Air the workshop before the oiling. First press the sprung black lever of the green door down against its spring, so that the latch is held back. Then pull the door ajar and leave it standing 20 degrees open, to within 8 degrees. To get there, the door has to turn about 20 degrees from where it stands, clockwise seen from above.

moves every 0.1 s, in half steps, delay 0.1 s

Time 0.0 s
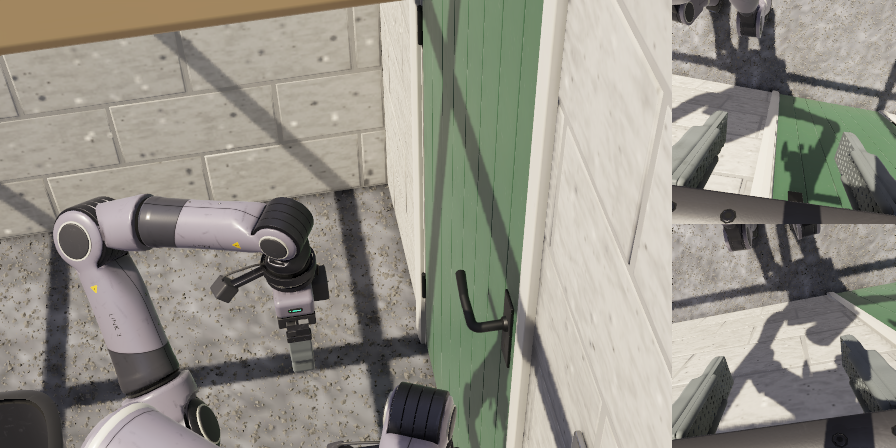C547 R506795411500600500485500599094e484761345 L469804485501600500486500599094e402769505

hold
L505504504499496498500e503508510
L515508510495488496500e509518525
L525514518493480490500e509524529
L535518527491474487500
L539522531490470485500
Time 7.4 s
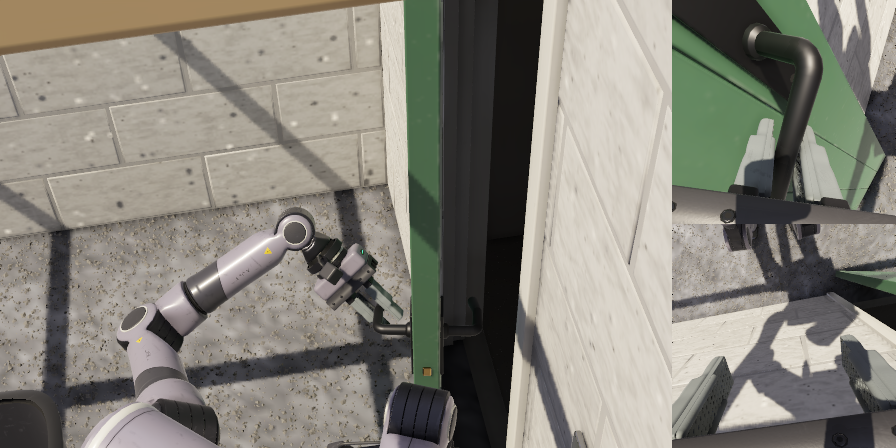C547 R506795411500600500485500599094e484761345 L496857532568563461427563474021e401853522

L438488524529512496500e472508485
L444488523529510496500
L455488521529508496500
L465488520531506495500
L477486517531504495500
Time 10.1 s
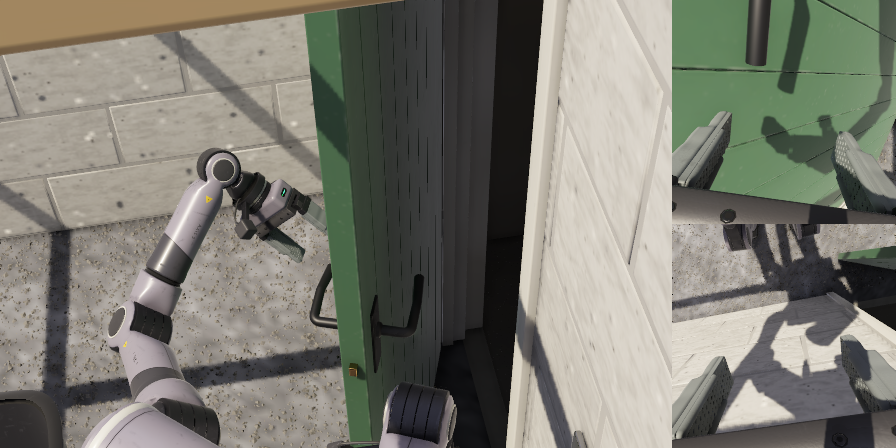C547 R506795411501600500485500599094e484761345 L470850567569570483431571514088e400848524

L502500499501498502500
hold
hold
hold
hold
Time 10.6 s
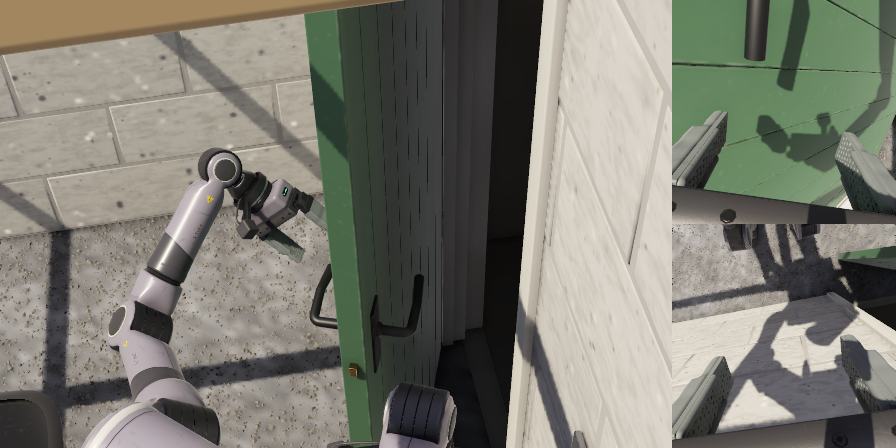C547 R506795411500600500485500599094e484761345 L470850567569571484430571514094e400848524

hold
hold
hold
hold
hold
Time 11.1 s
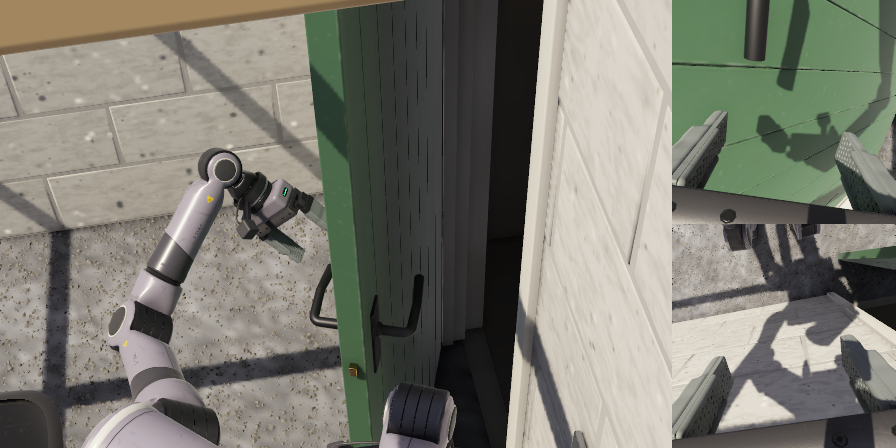C547 R506795411500600500485500599094e484761345 L470850567569571484430570514094e400848524

hold
hold
hold
hold
hold
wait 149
done
